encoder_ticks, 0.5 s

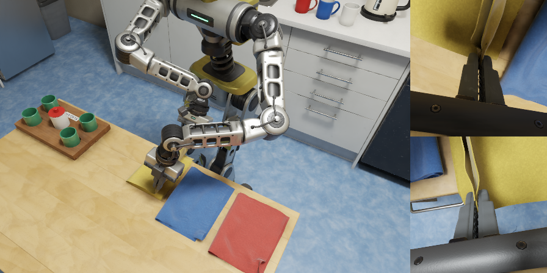R joints 77 -14 -113 95 -133 83 107, 336 138 858, 50 6 -87, 20 -98 5, 3. L joints 51 38 -60 88 58 -75 -125, 524 183 854, 25 -16 -96, -20 96 -21, 4. Torso joints 449. Base. Camera 874 672 1691, -53 -44 -72, -65 76 1
2924,1885,768,3125,529,2993,3270,3,2626,2486,1360,3053,2703,1199,624,4,449,0,0,2048

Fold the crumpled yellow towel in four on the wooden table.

2928,1935,768,3166,524,3016,3312,0,2657,2400,1340,2991,2696,1194,592,0,449,0,0,2105
